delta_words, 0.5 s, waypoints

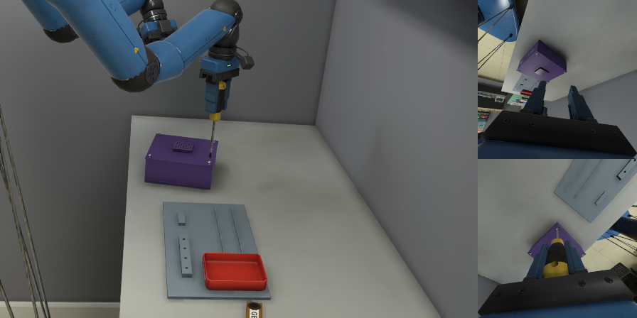R 0 505 1476, 0 100 0, -58 0 -81, 32. L -140 488 1740, 40 80 -44, 82 -9 57, 44. Base. Camera 735, 4 40 92, 99 -11 0

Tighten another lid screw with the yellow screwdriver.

R down 16 cw 24 close 32 B500500500
